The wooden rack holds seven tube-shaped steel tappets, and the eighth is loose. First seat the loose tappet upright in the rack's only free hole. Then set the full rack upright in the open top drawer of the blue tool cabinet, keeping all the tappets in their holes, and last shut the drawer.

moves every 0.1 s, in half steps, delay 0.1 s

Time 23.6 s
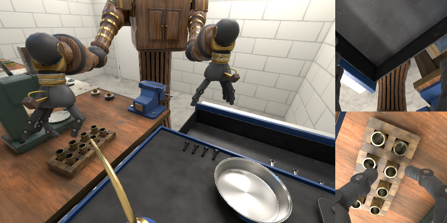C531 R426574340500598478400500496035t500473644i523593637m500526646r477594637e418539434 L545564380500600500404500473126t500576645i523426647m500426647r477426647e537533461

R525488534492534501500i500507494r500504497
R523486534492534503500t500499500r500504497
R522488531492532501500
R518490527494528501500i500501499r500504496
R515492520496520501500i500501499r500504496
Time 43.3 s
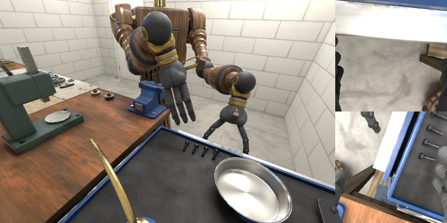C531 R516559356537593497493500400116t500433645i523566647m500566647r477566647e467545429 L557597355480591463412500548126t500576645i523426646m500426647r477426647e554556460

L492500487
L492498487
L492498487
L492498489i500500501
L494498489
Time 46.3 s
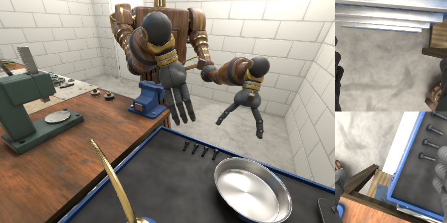C531 R516559356537593497493500400116t500433645i523566647m500566647r477566647e467545429 L573586369479590463413500549126t500576645i523426646m500426647r477426647e564564468

L504496503
hold
hold
hold
hold
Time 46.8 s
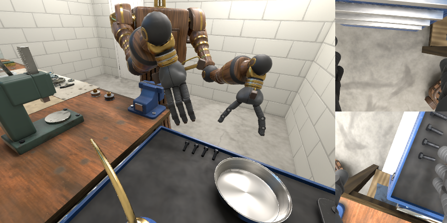C531 R515559356537593497493500400116t500433645i523566647m500566647r477566647e467545429 L575585370479591463413500549126t500576645i523426646m500426647r477426647e565564468

hold
hold
hold
hold
L500498500
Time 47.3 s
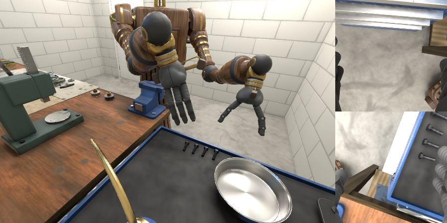C531 R515559356537593497493500400116t500433645i523566647m500566647r477566647e467545429 L575585370479591463413500549126t500576645i523426646m500426647r477426647e565564468

hold
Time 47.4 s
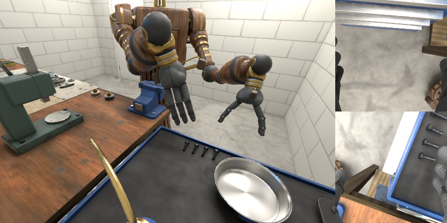C531 R516559356537593497493500400116t500433645i523566647m500566647r477566647e467545429 L575585370479591463413500549126t500576645i523426646m500426647r477426647e565564468

hold
L500500500
done
